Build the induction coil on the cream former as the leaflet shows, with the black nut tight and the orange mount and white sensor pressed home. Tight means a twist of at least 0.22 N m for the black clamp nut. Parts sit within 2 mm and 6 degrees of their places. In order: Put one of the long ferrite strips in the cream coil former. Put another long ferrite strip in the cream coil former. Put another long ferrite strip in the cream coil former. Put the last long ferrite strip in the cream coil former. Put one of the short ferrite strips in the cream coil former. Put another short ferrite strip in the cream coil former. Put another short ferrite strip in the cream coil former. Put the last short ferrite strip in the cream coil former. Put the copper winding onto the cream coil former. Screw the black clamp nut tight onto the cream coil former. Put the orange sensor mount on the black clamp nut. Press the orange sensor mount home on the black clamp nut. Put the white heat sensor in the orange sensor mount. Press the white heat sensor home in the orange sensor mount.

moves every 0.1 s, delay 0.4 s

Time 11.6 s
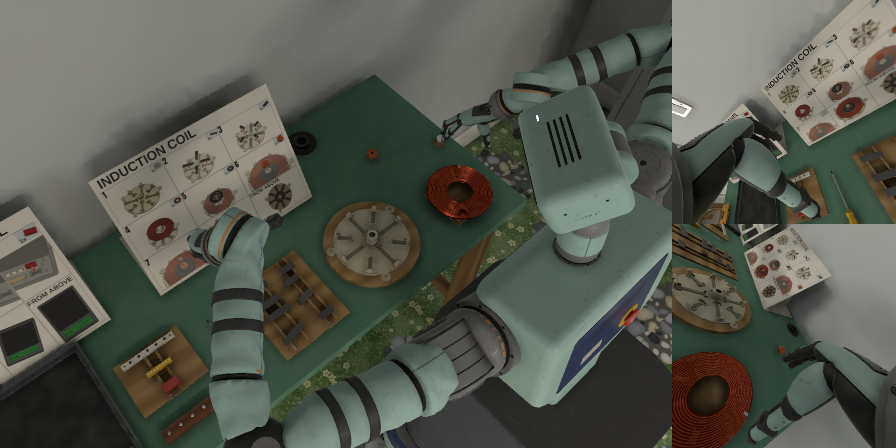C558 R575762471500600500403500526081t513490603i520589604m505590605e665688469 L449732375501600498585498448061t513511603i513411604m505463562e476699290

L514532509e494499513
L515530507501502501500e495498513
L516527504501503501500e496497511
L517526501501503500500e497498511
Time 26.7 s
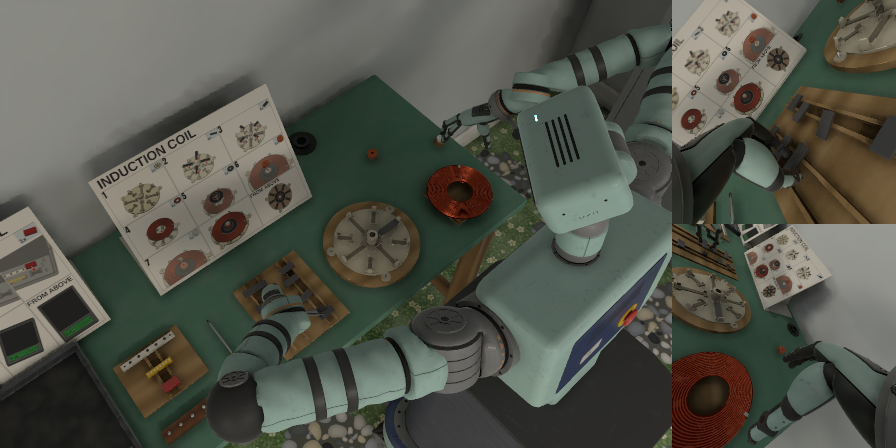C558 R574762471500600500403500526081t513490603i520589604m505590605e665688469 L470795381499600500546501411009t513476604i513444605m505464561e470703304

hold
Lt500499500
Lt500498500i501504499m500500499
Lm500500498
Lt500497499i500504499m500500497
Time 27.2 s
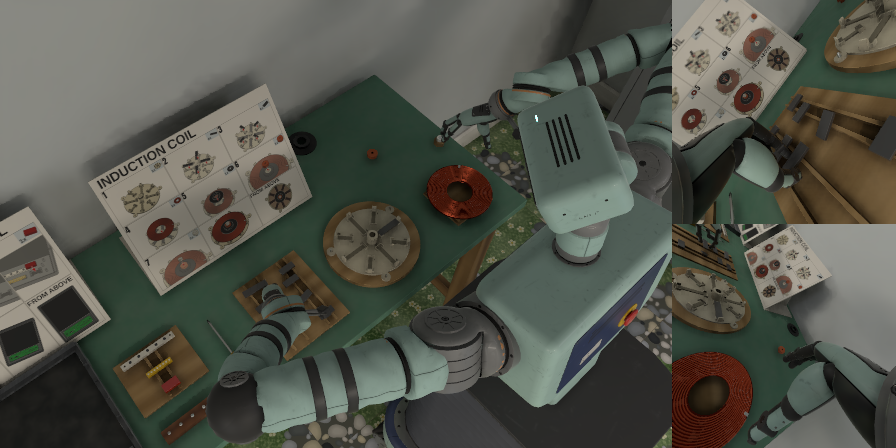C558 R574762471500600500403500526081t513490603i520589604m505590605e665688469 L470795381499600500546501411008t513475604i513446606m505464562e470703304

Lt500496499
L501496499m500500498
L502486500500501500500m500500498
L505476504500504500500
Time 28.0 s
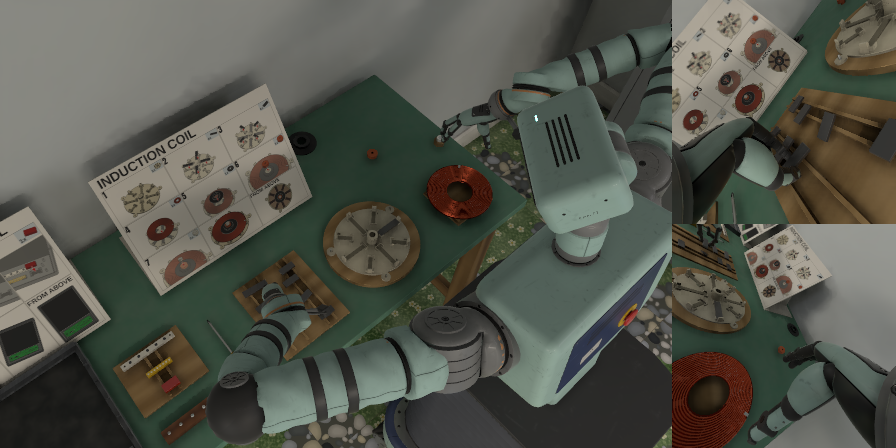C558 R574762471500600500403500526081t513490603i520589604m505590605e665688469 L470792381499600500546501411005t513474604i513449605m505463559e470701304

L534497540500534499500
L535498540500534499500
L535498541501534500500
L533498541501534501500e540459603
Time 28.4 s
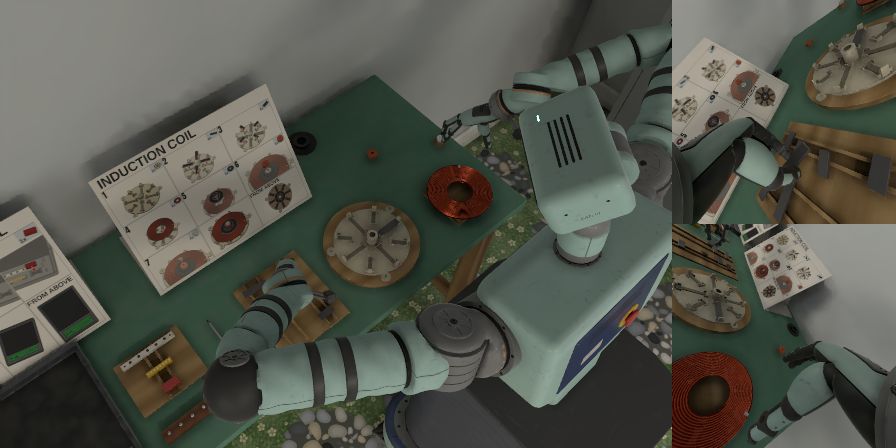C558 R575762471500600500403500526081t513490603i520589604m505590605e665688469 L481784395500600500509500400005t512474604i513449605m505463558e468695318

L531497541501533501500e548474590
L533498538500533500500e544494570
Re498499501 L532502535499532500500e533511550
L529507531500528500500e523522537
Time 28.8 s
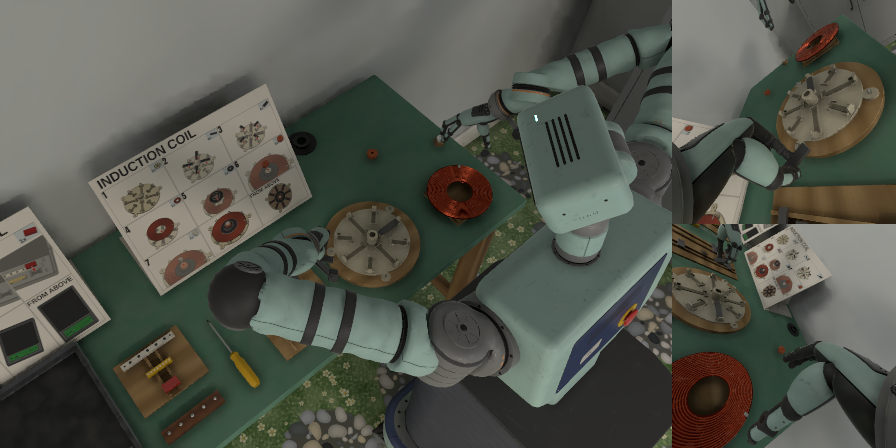C558 R574762471500600500403500526081t513490603i520589604m505590605e665688469 L495784413500600501458501409005t512474604i513449605m505463558e476680355

L519512521500519500500e511525522
L510513511500510500500e503522511
L504508503501504499500
hold
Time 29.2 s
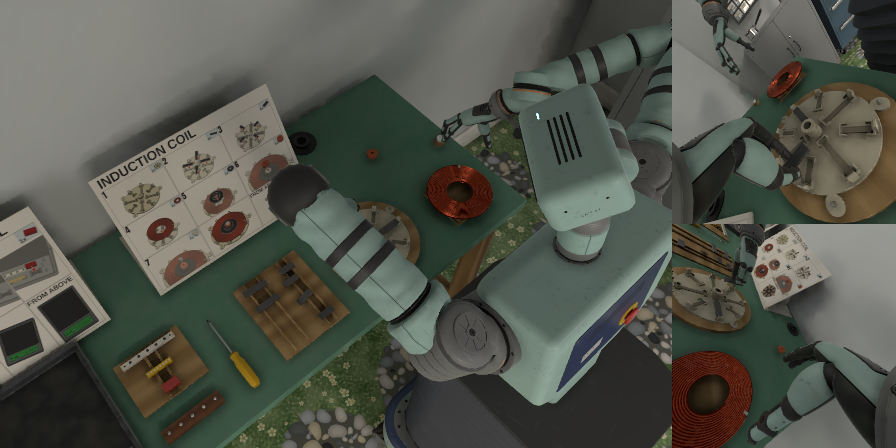C558 R575762472500600500403500526081t513490603i520589604m505590605e665688469 L509785431500600500420500441005t512474604i513449605m505463558e491682380

hold
Lt502496499
hold
hold
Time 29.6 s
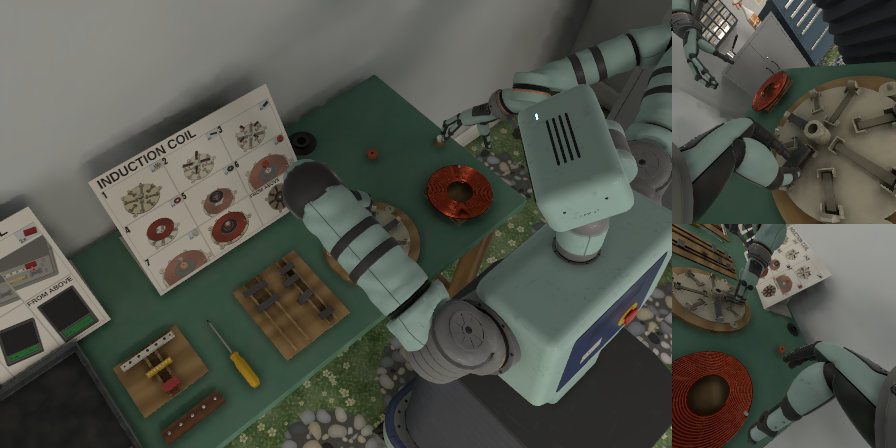C558 R575762472500600500403500526081t513490603i520589604m505590605e665688469 L513790435500600500412500453005t512474604i513449605m505463558e492688382

L500498499
hold
hold
hold
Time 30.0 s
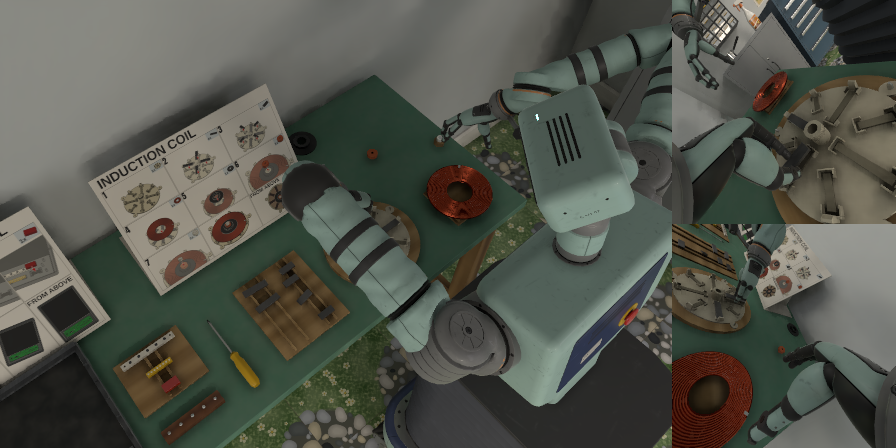C558 R575762471500600500403500526081t513490603i520589604m505590605e665688469 L513790435500600500412501453005t513473604i513449605m505463558e492688382

hold
hold
L499499498
hold
Lt499497499
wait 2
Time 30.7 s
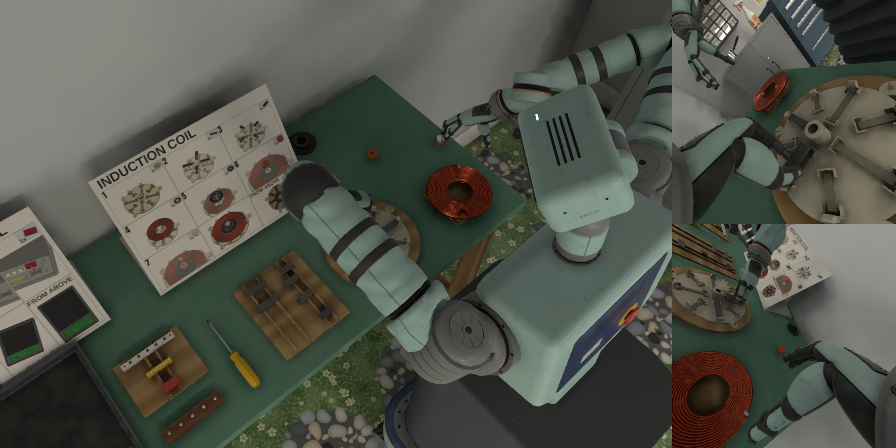C558 R575762471500600500403500526081t513490603i520589604m505590605e665688469 L513790435500600500412501453005t514473604i513449605m505463558e492688382

L501501498500499501500
L501504499499498501500e499505500
L500504499e496509499
L498503499
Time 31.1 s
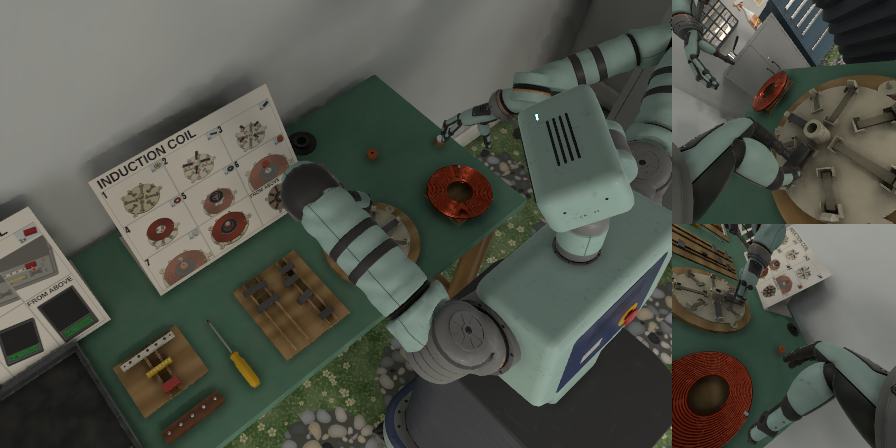C558 R575762471500600500403500526081t513490603i520589604m505590605e665688469 L513790435500600500412501453005t513474604i513449605m505463558e492688382

L500502500
L502501500
L501500499e497505498
L500500498e494507496
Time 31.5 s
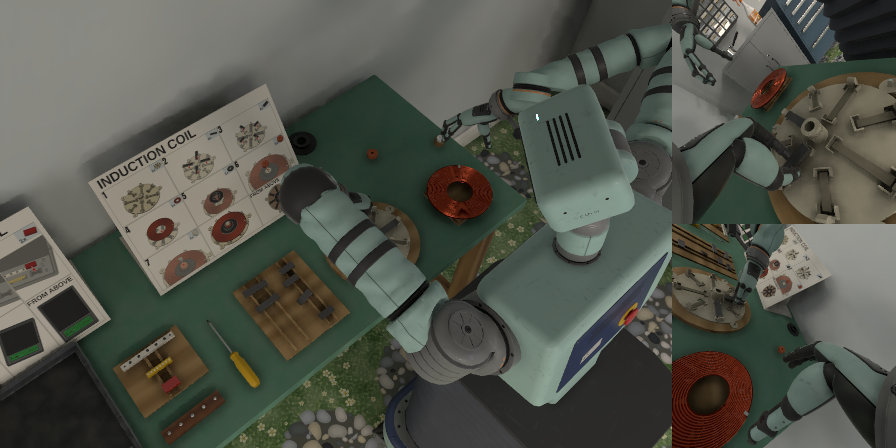C558 R575762471500600500403500526081t513490603i520589604m505590605e665688469 L513792435500600499413499451005t513473604i513449605m505463558e491690382

Le497504498
hold
hold
hold
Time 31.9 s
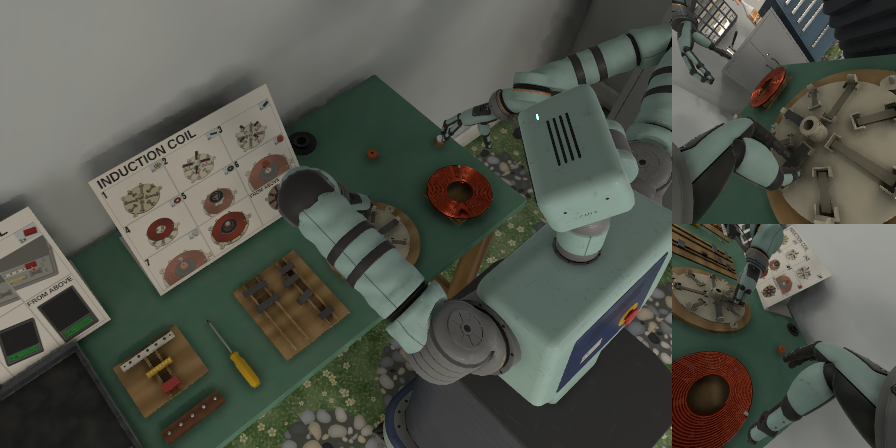C558 R575762471500600500403500526081t513490603i520589604m505590605e665688469 L513793436500600499413499451005t513473604i513449605m505463558e490692382

hold
L501499499
hold
L500499498
L498499498
L498499497
L499499498
L500499499
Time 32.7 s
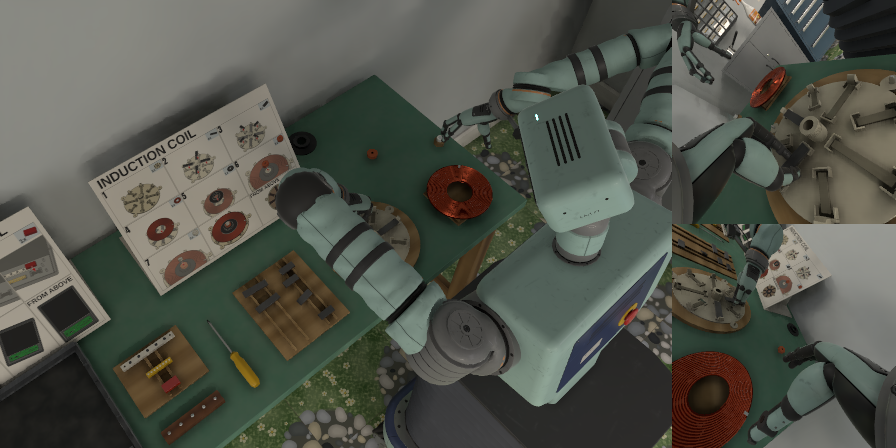C558 R575762471500600500403500526081t513490603i520589604m505590605e665688469 L513793436500600499413499451005t513474604i513449605m505463558e489692381

L501499500
hold
hold
hold
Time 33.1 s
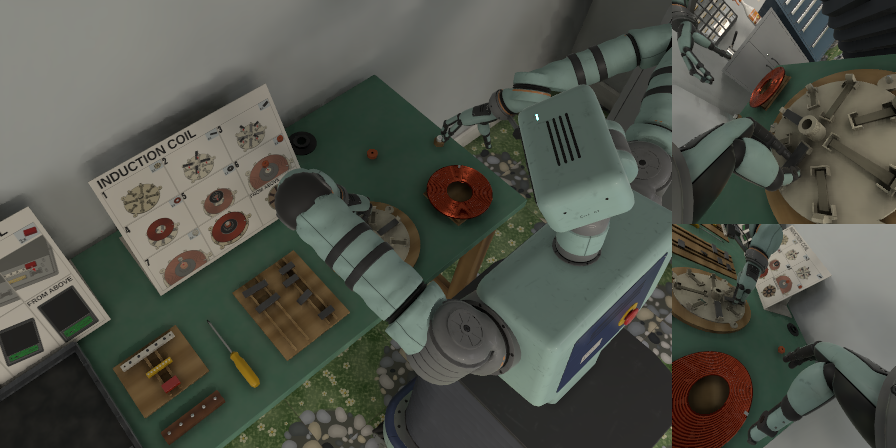C558 R575762471500600500403500526081t513490603i520589604m505590605e665688469 L512793435500600499413499451005t513473604i513449605m505463558e489692381

Lt500498500i500501500
Lt500499500i500499500
Lt500501500
Lt500502500i500498500
Lt500502500i500497500
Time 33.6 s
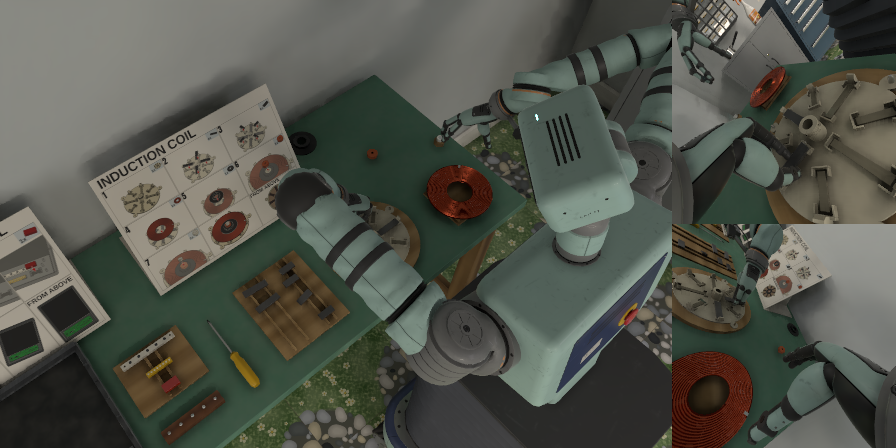C558 R575762471500600500403500526081t513490603i520589604m505590605e665688469 L513793435500600499413499451005t513474604i513449605m505464558e489692381

Lt500503500i500496500
Lt500504500i499495500
Lt500504499i499495500
Lt500503500i499496500
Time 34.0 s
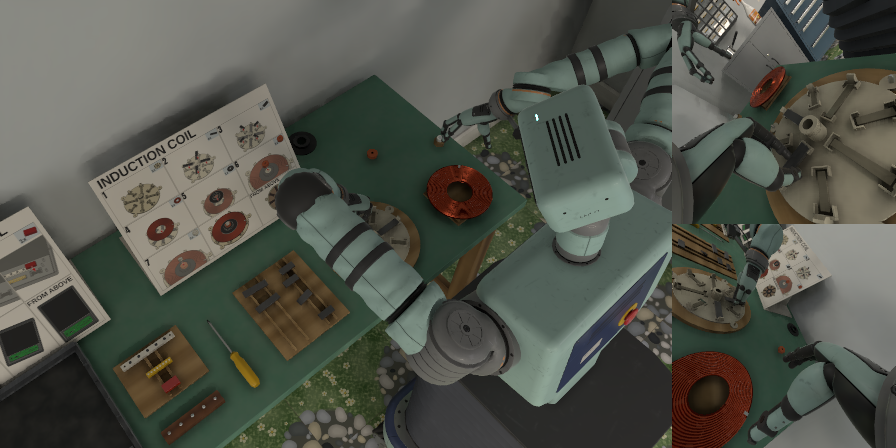C558 R575762471500600500403500526081t513490603i520589604m505590605e665688469 L513793436500600499413499451007t513476604i513448605m505464558e489692381

Lt500501500i500497500
L500492498t500499500
L500481498e497490494
L493477492501493500500t500499500m500500502
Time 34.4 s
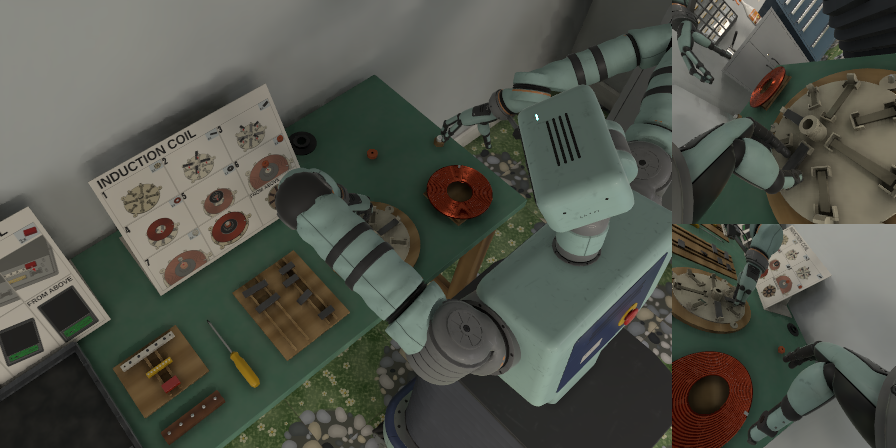C558 R575762471500600500403500526081t513490603i520589604m505590605e665688469 L513793436500600499413499451013t513479604i513444605m505464558e489692381

L482482480500481500500
L474488470500472500500t500501500
L471494467500469500500i500501500m500500502
L470497466500468500500m500500502
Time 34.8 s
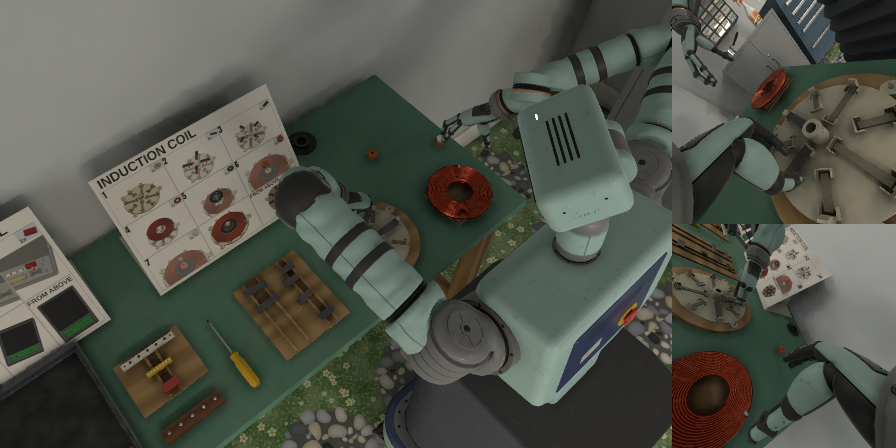C558 R575762472500600500403500526081t513490603i520589604m505590605e665688469 L513789435499600500413499451015t513479604i513441605m505464558e489690380

L470499466500468500500
L471499467500468500500m500500502
L471499467500468500500
L471499466499468500500
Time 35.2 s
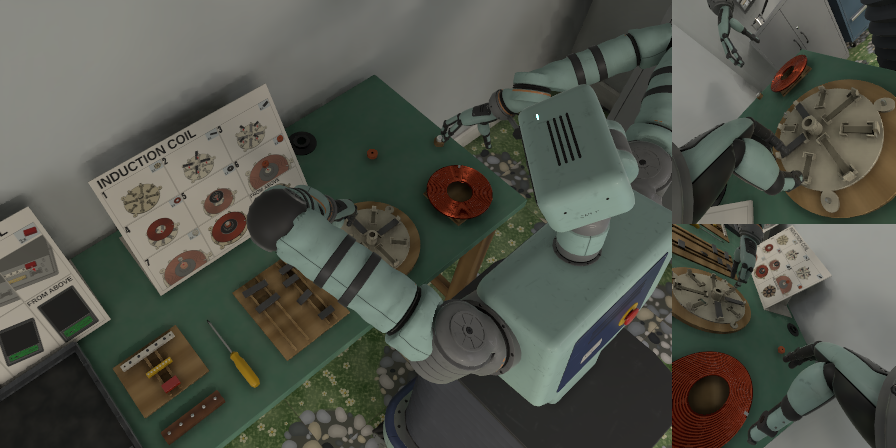C558 R575762471500600500403500526081t513490603i520589604m505590605e665688469 L501784423499600500442500418015t513480604i513441605m505464560e477682358

L470499466499468500500
L471499467500468500500
L471499467500468500500
L471501468500469500500
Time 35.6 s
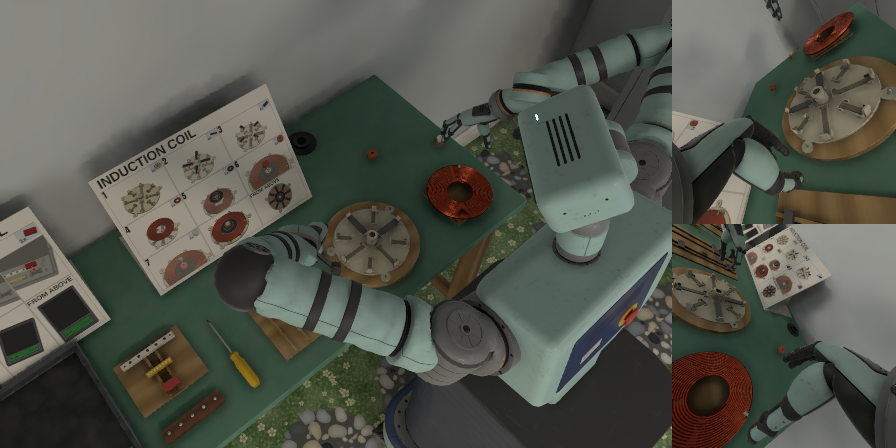C558 R575762471500600500403500526081t513490603i520589604m505590605e665688469 L488784408500600500489500401015t513480604i513442605m505464562e469686335

L473503470500470501500
L478507475499475501500
L486510484499484501500
L494509493500493501500
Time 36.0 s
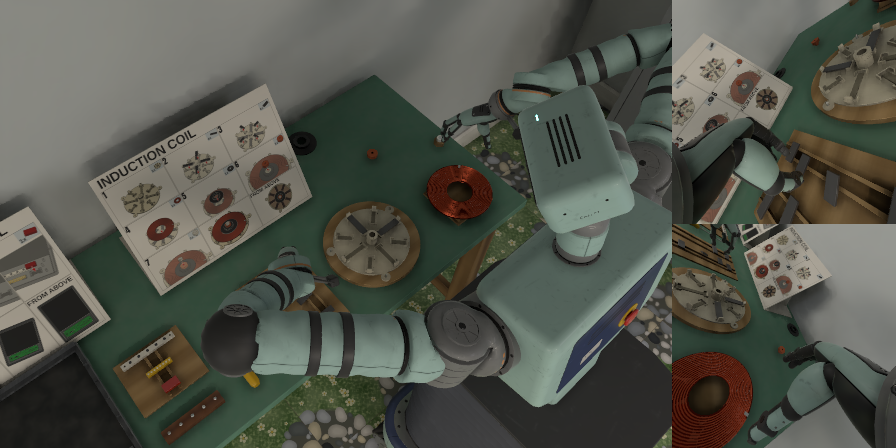C558 R575762471500600500403500526081t513490603i520589604m505590605e665688469 L476784395501600500532500405015t513480604i513442605m505464562e468690321

L499504498500498500500
hold
hold
hold
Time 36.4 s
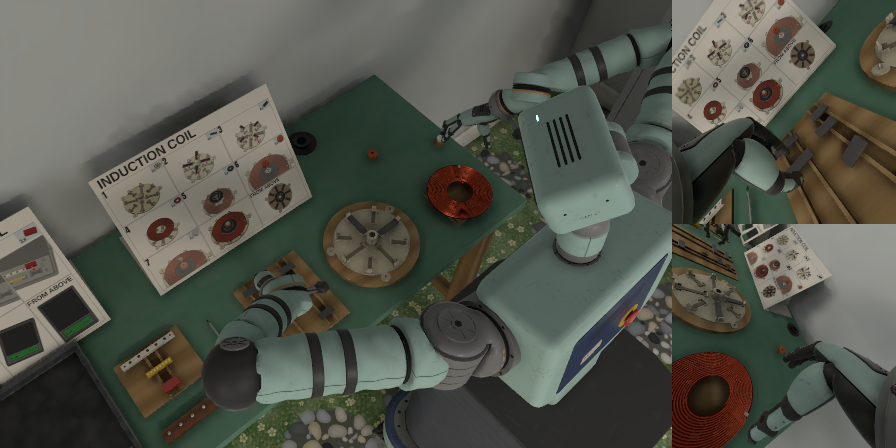C558 R575762471500600500403500526081t513490603i520589604m505590605e665688469 L467788384500600500564499423015t513480604i513442605m505464562e469693313

hold
hold
hold
hold
hold
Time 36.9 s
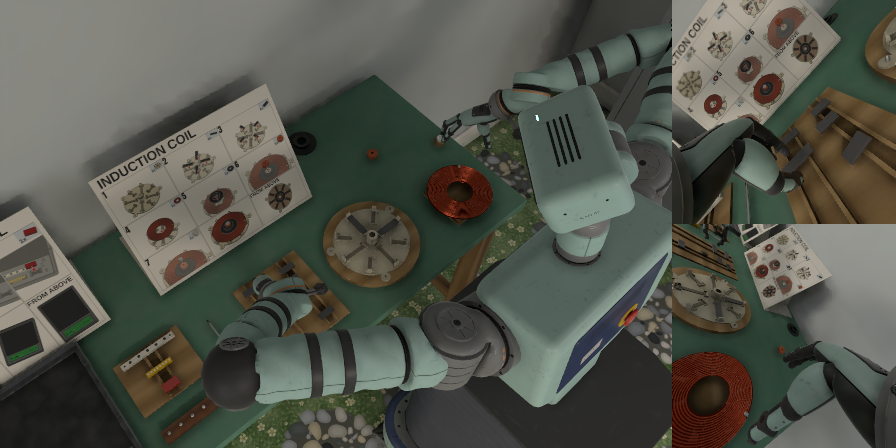C558 R574762471500600500403500526081t513490603i520589604m505590605e665688469 L466789384500600499565499424015t513480604i513442605m505464562e469694313

L497504504500498500500i500499500e498502511
L494509507501497501500t500497500i500503500m500500499e496505516
L496511505501497501500t500499500i500501500m500499500
L498510503t500499500
L500505501t500497500i500503500m500500499
Lt500501500i500499500m500500501
Lt500497500i500503500m500500499
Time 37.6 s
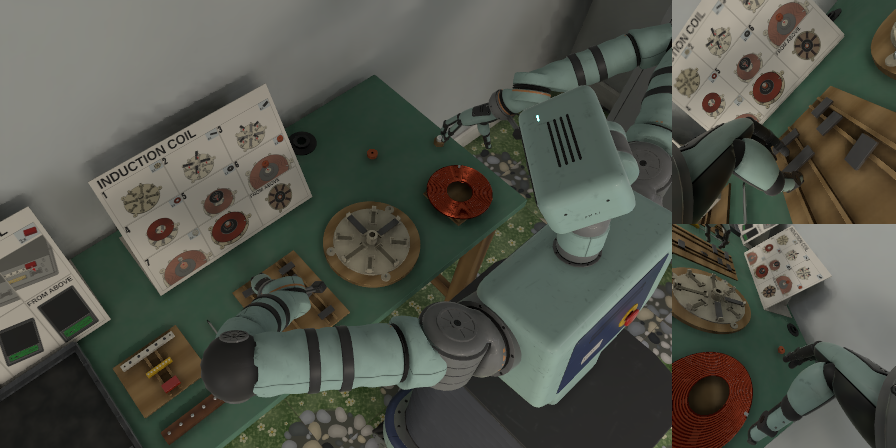C558 R575762471500600500403500526081t513490603i520589604m505590605e665689469 L464792386500600500567500426014t513479604i513442605m505464562e468696318

Lt500500501i500501500m500500501
Lt500498500i500503500
Lt500497500i500503500
Lt500495500i500504500
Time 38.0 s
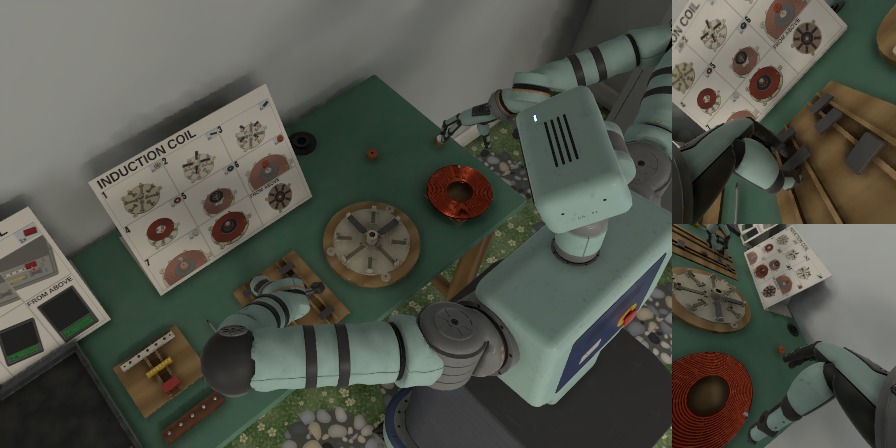C558 R575762471500600500403500526081t513490603i520589604m505590605e665689469 L464794386500600500568500427012t513478604i513443605m505464562e467697319

Li500504500
Lt500498500i500502500
Lt500497499i500503499m500500498
Lt500496499i501505499m500500497
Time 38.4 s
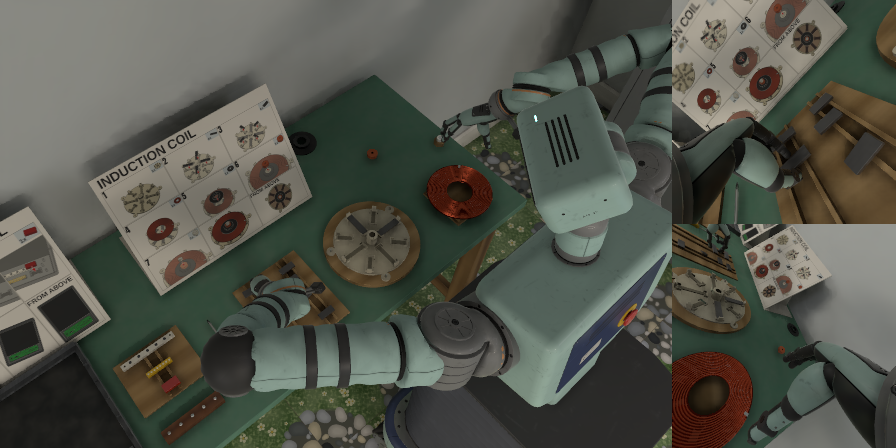C558 R574762471500600500403500526081t513490603i520589604m505590605e665689469 L464794386500600500568500427008t513476604i513446605m505464562e467697319

hold
L501497499m500500497
L501487499500501500500t500496499
L504478501500503500500
L516476506500511500500m500500499
L528479512500519500500
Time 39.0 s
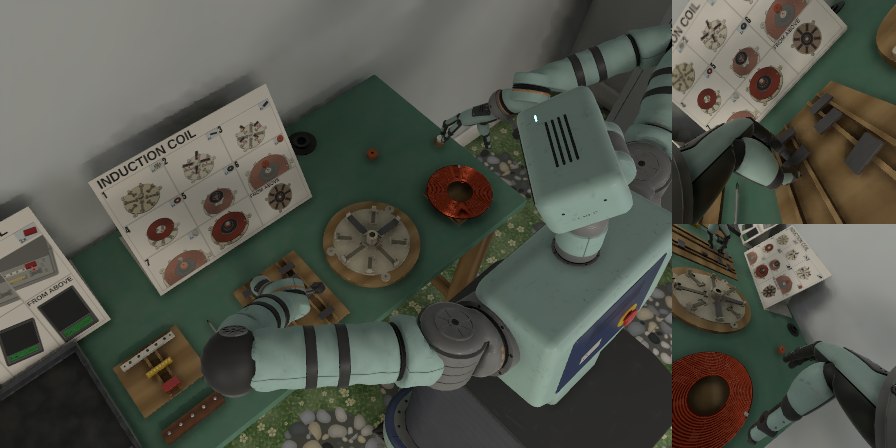C558 R574762471500600500403500526081t513490603i520589604m505590605e665689469 L464794386500600500568500427005t513473604i513449605m506463560e467697318

L537486516500526500500
L543493518500530500500e499494519
L544497519500531499500e499495527
L544499519500531499500e499496530
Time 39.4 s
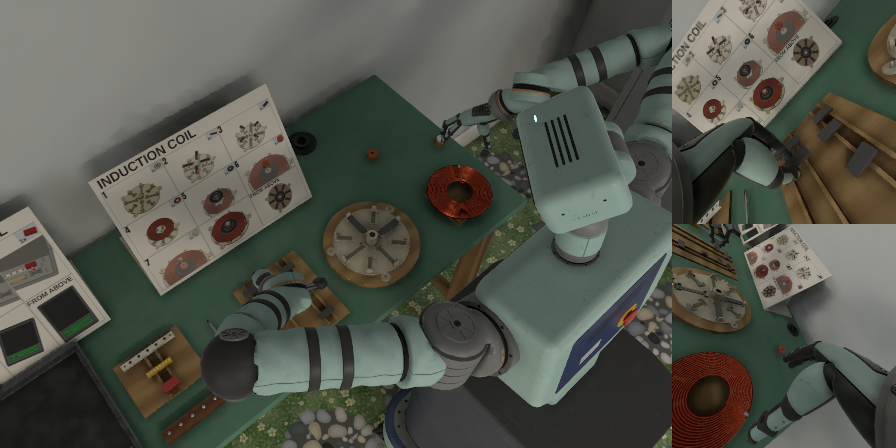C558 R575762471500600500403500526081t513490603i520589604m505590605e665689469 L469786388499600500559501419005t513473604i513449605m506463558e469692316

L545499518500531499500
L545498519500532499500
L545499519500532500500
L544499518500531500500
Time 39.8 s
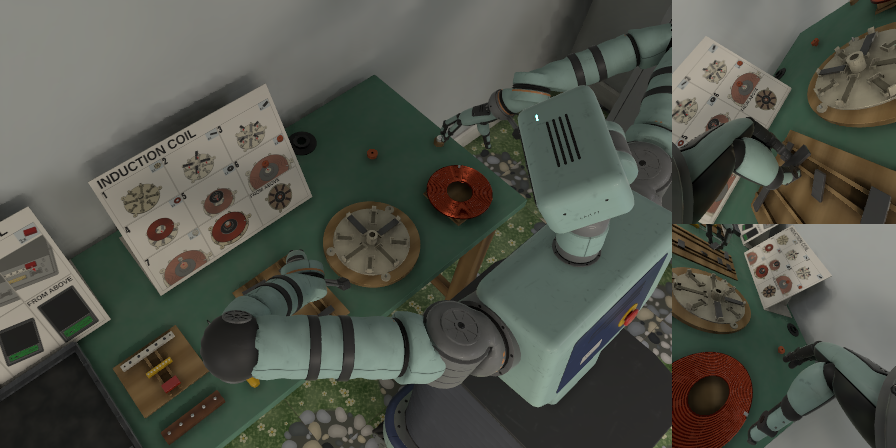C558 R575762471500600500403500526081t513490603i520589604m505590605e665688469 L487784397500600500518500402005t513473604i513449605m506463558e468690326

L544499518500531499500
L544500519500531499500
L541503517501528499500
L535507514501524499500
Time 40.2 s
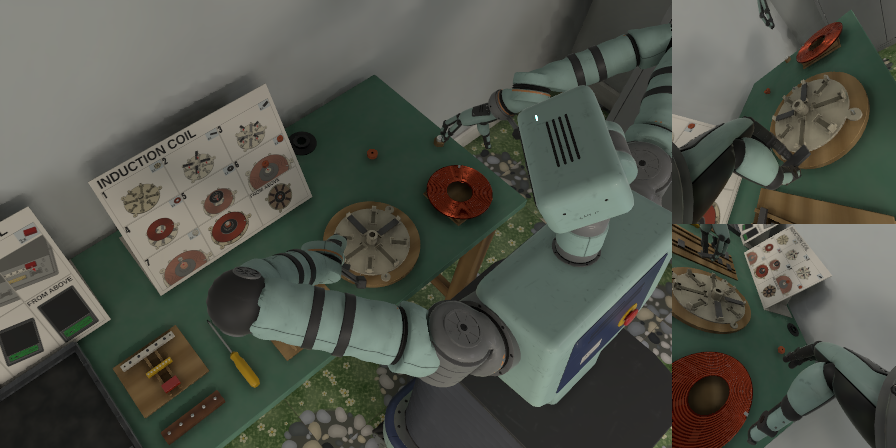C558 R575762471500600500403500526081t513490603i520589604m505590605e665688469 L506784405499600500470500405005t513473604i513449605m506463558e470687344

L523510509500517500500
L512511504500509500500
L504507501
L501502499t502496499
